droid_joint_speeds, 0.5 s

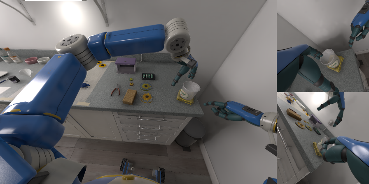R joints -46 90 36 134 98 -24 -12, 427 -292 82, 28 21 -94, 75 56 35, 0, tips 33 78 95, 29 110 121, 6 40 64. L joints 95 36 -65 99 80 -68 37, 519 -120 189, 1 0 -100, -65 76 0, 96, tips 15 13 123, 21 -106 124, 4 -107 125. Torso joints 569. Base. Head 12 45. Camera 131 15 462, 69 15 -71, 21 -98 0

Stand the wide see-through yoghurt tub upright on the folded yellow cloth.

[0.00, -0.01, 0.01, 0.01, 0.00, -0.01, 0.00, 1.00, 0.000, 0.000, 0.000, 0.000, 0.000, 0.000, 0.000, 0.000, 0.000, 0.00, 0.00, 0.00, 0.01, 0.00, 0.00, 0.01, 0.00, 0.000, 0.000, 0.000, 0.000, 0.000, 0.000, 0.000, 0.000, 0.000, 0.000, 0.000, 0.000, 0.000, 0.00, 0.00]
